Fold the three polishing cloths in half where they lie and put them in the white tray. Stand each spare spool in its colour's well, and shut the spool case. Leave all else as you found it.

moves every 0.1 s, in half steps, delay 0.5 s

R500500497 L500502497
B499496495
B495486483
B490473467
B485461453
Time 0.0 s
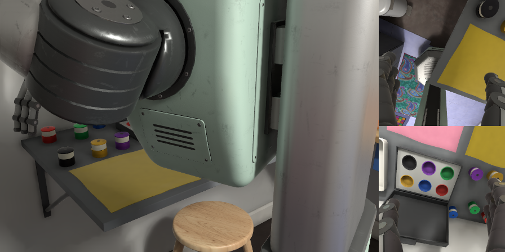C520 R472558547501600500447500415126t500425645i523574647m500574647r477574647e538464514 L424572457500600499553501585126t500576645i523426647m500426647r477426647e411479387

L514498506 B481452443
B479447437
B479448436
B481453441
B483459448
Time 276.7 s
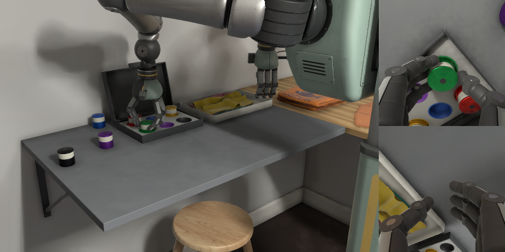C520 R561591572499599511512511401024t500479645i523520647m500520647r477519647e616488602 L465608544495600500401495514043t500532645i523486647m500472646r477481646e463506477

L504500499t500504500i500486500m500495501
Lt500501500m500499501
Lt500499500i500495500m500501500
Lt500498500i500498500m500502500
hold
hold
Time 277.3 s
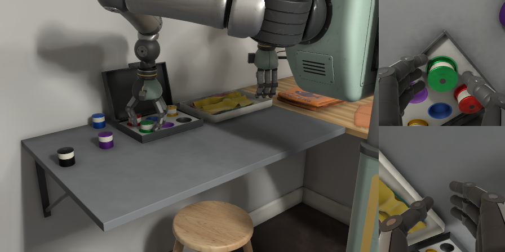C520 R561591572499599511512511401024t500479645i523520647m500520647r477519647e616488602 L465608544495600500401495514061t500541645i523469647m500462646r477466646e463506477

L501494499
L501486499
L501480499
L501476499
L499474499500504500500
L496470496500508500500e504480502
L493466496501516501500
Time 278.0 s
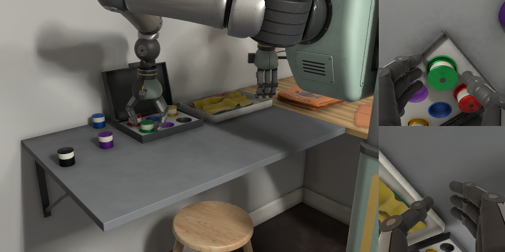C520 R561591572499599511512511401024t500479645i523520647m500520647r477519647e616488602 L465608544495600500401495514059t500539645i523463647m500463647r477464646e463506476

L489466497501524501500
L483464494501530501500
L478466494503530503500
L473468495503532503500
L468470495503534503500
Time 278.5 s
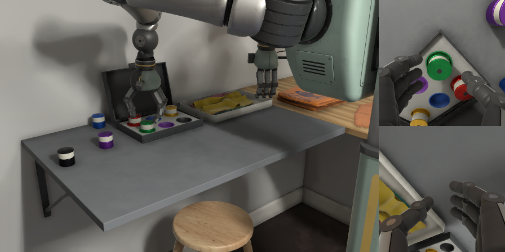C520 R561591572499599511512511401024t500479645i523520647m500520647r477519647e616488602 L464600544495600501402494519059t500539645i523463647m500463647r477464646e463502475

L462474495501534501500
L458480496501534501500
L455486499503536503500
L453492500503536503500e504492507
L452498502501536504500
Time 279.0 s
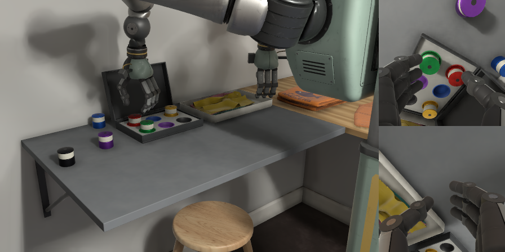C520 R561591572499599511512511401024t500479645i523520647m500520647r477519647e616488602 L457591543494600505411492546059t500539645i523463647m500463647r477464646e463497469

L452502504501536504500
L455506507503536503500
L456512512503536503500
L460516516503534503500e499526534
L463518516503534503500
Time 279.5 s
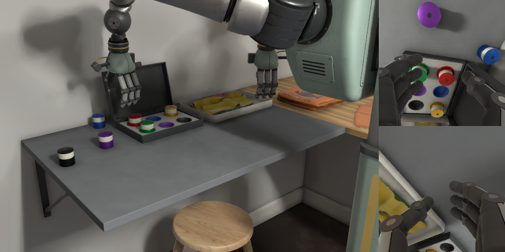C520 R561591572499599511512511401024t500479645i523520647m500520647r477519647e616488602 L445587543495599509431490572059t500539645i523463647m500463647r477464646e463494465

L467520518503532503500
L470520520503530503500e505530545
L477522522503528503500
L481522521503528503500
L487520521501526501500
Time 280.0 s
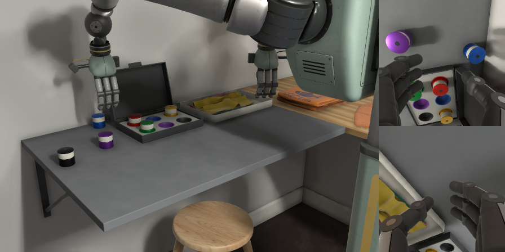C520 R561591572499599511511511401024t500479645i523520647m500520647r477519647e616488602 L433589545496599512456487589059t500539645i523463647m500463647r477464646e463496469

L490518521501522501500e511532550
L492518518501516501500
L495516515501510501500
L498512516
L501510510
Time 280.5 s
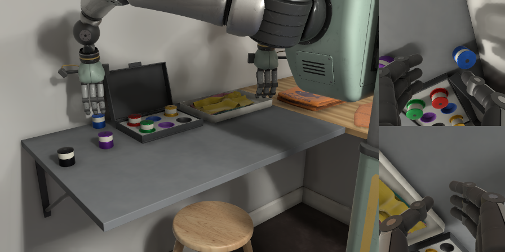C520 R561591572499599511512511401024t500479645i523520647m500520647r477519647e616488602 L424595551499599515484485598059t500539645i523463647m500463647r477464646e464502477

L501506504
hold
hold
L506500497
hold
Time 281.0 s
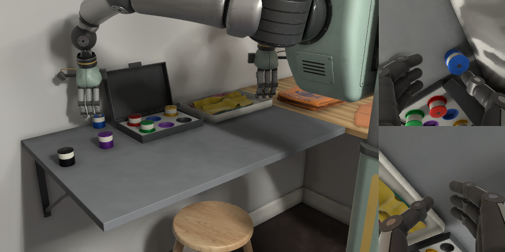C520 R561591572499599511512511401024t500479645i523520647m500520647r477519647e616488602 L421599557500599516497484599059t500539645i523463647m500463647r477464646e466507486

hold
L506500497
L507500496
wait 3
Lt500510500i500504501m500504501r500503501
Li500503501m500503501
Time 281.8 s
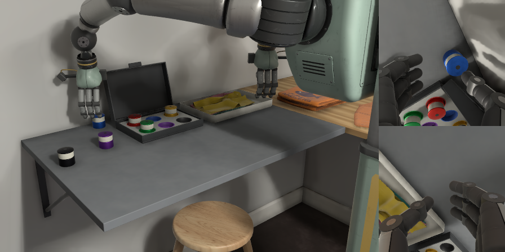C520 R561591572499599511512511401024t500479645i523520647m500520647r477519647e616488602 L421600558500599516497484599059t500539645i523463647m500463647r477464646e466508487

Lt500510500i500503501m500503501
Lt500509500i500504501m500504501r500503501
Lt500508499i500504500m500505500r500504500
Lt500507499i500505500m500505500r500504500
Lt500505500i500505500m500505500r500505500
Lt500504500i500505500m500505500
Lt500503500i500505500m500505500r500504500
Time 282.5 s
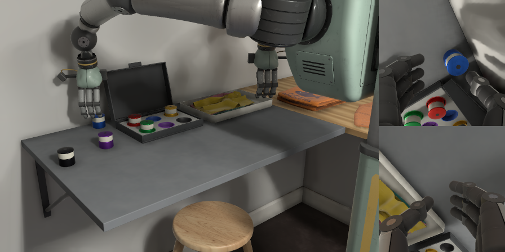C520 R561591572499599511512511401024t500479645i523520647m500520647r477519647e616488602 L421600558500599516497484599064t500546645i523466647m500465648r477466647e466508486

Lt500503500i500505500m500505500r500504500
Lt500503500i500505499m500505499r500504500
Lt500503500i500505499m500505499r500504500
Lt500503500i500505499m500505499r500504500
L504502502t500503500i500504500m500504500r500505500
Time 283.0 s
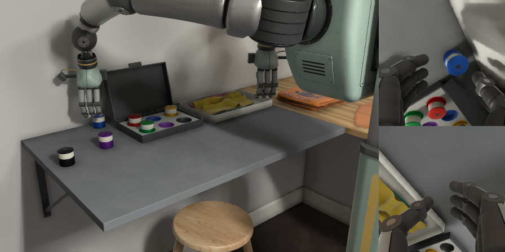C520 R561591572499599511512511401024t500479645i523520647m500520647r477519647e616488602 L421600558500599516497484599067t500556645i523472648m500472648r477471648e466508486

L506506506t500503500i500504500m500504500r500505500
L507512510t500503500i500504500m500504500r500505499
L508516509t500503500r500505499
L508520506t500503500
L506520503t500503500m500501500
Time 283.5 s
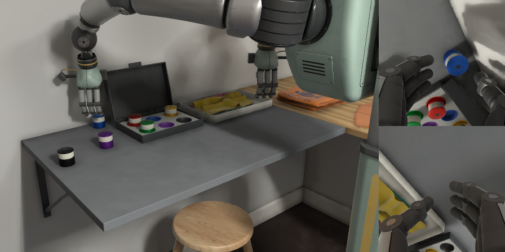C520 R561591572499599511512511401024t500479645i523520647m500520647r477519647e616488602 L421600558500599516497484599063t500560645i523480647m500480647r477477648e466508486

L506522500
L506526497
L503526497
L503522497
L506518497
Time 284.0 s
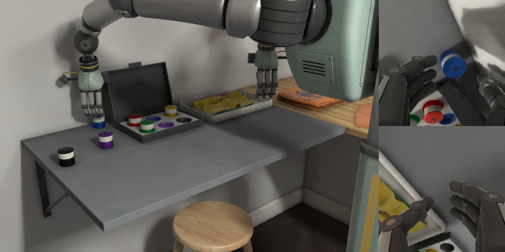C520 R561591572499599511512511401024t500479645i523520647m500520647r477519647e616488602 L422603560500599516497484599063t500565645i523485647m500484647r477484647e467510490

L506512497
hold
hold
hold
Lt500491502i500507498m500507498r500507498
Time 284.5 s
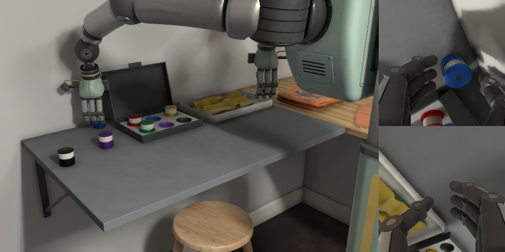C520 R561591572499599511512511401024t500479645i523520647m500520647r477519647e616488602 L421609561500599516497484599064t500567645i523485647m500485647r477485647e468514491

hold
Lt500492501i500507497m500507497r500507497
Lt500494500i500506497m500506497r500506497
Lt500495500i500506497m500506497r500506497
Lt500495500i500506497m500506497r500506497
Lt500494500i500506497m500506497r500506497
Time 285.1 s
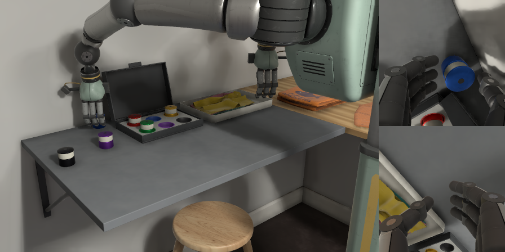C520 R561591572499599511512511401024t500479645i523520647m500520647r477519647e616488602 L422611561500599516497484599058t500563646i523488646m500488646r477488646e468515491

Lt500493500i500506497m500506497r500506497
Lt500492500i500506497r500506497
Lt500491500i500506497r500506497
Lt500490500i500506496r500506496
Lt500489500i500506496r500506496
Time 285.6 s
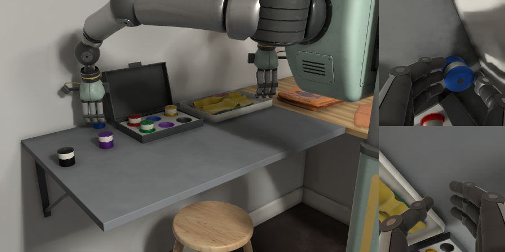C520 R561591572499599511512511401024t500479645i523520647m500520647r477519647e616488602 L422611561500599516497484599043t500556646i523497642m500495643r477497642e468515491

Lt500489500i500506496r500506496
hold
Lt500494499r500505496
Lt500492500
Lt500490500
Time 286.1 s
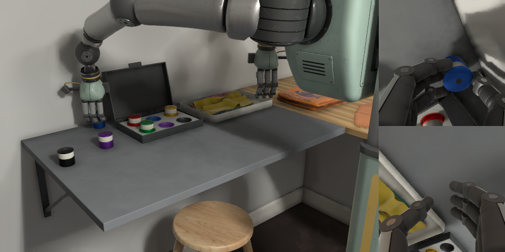C520 R561591572499599511512511401024t500479645i523520647m500520647r477519647e616488602 L422611561500599516497484599039t500552646i523505637m500495643r477506637e468515491

Lt500487500i500504497
hold
Lr500504498
hold
hold
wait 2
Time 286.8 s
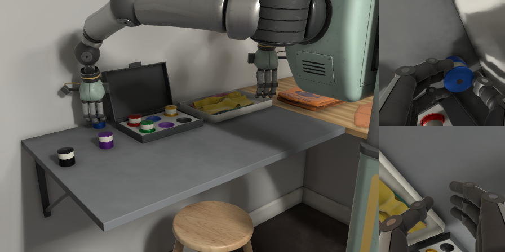C520 R561591572499599511512511401024t500479645i523520647m500520647r477519647e616488602 L422611561500599516497484599039t500552645i523506637m500495643r477507635e468515491

L504490496
L504478493
L504468490
L505462487
L508458482500498500500
L509454475499494501500
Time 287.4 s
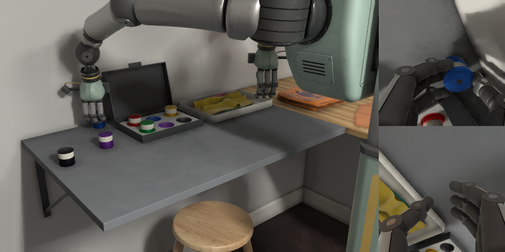C520 R561591572499599511512511401024t500479645i523520647m500520647r477519647e616488602 L422611561500599516497484599039t500552645i523506637m500495643r477507636e468515491

L515454469497488500500
L522454465499486499500
L533456463499482499500
L542460463497480500500
L556466472497482500500
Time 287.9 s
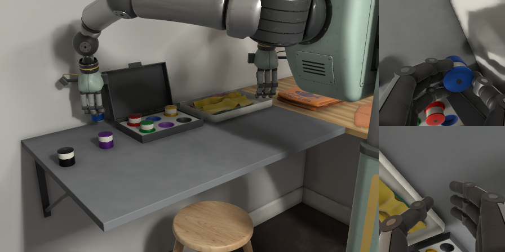C520 R561591572499599511512511401024t500479645i523520647m500520647r477519647e616488602 L422602558500599516497484599039t500552645i523506637m500495643r477507636e466509487

L566470482499482499500
L574478493497480497500
L576484502496478498500
L578490512497478500500
L576494522499480499500e510484534
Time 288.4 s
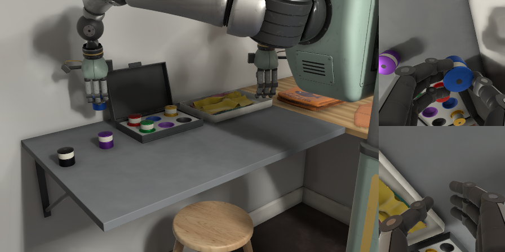C520 R561591572499599511512511401024t500479645i523520647m500520647r477519647e616488602 L428590549497599514482485597039t500552645i523506637m500495643r477507636e462501473

L574502529497480497500e516478548
L568504534499480499500e517488556
L563512537499480499500
L557518540499480499500
L550524538497482500500
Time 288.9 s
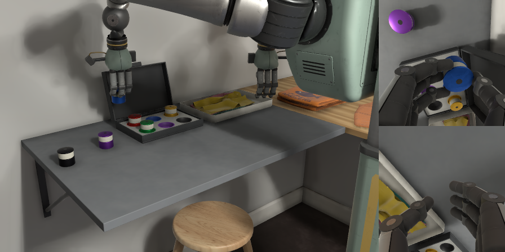C520 R561591572499599511511511401024t500479645i523520647m500520647r477519647e616488602 L447585548495599512464487592039t500552645i523506637m500495643r477507636e462499468

L542532535499486499500
L530538529500492500500
L521542522500496500500
L512542516
L507538510
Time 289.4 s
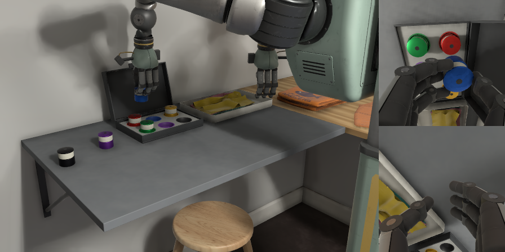C520 R561591572499599511512511401024t500479645i523520647m500520647r477519647e616488602 L464587558494599509447489584039t500552645i523506637m500495643r477507636e466496479

L506534503
L503526500
L501514499
hold
hold
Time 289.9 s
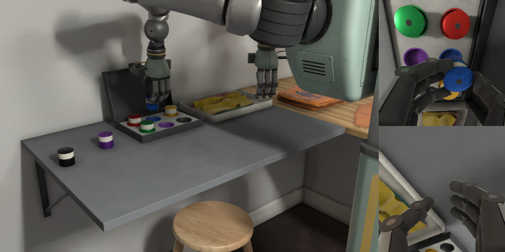C520 R561591572499599511512511401024t500479645i523520647m500520647r477519647e616488602 L471596565494600507440491580039t500552645i523506637m500495643r477507636e468502490

hold
hold
hold
L501500499
hold
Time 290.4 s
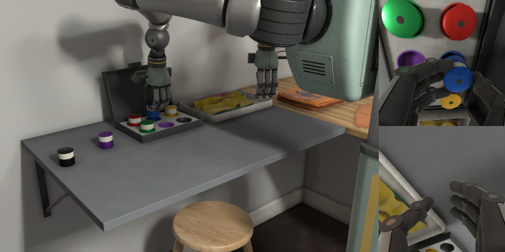C520 R561591572499599511512511401024t500479645i523520647m500520647r477519647e616488602 L471603566494600508440490580039t500552645i523506637m500495643r477507636e469505491

L501500499
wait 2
L503502500
L504506502
L506510500
L504512499
L501512499
L501514499
L504514499
L504514499
L501514499
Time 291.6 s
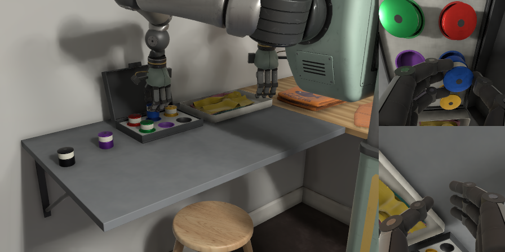C520 R561591572499599511512511401024t500479645i523520647m500520647r477519647e616488602 L471604567494600508440490580039t500552645i523506637m500495643r477507636e469506492

L501514499
L503510497
L503508497
hold
hold
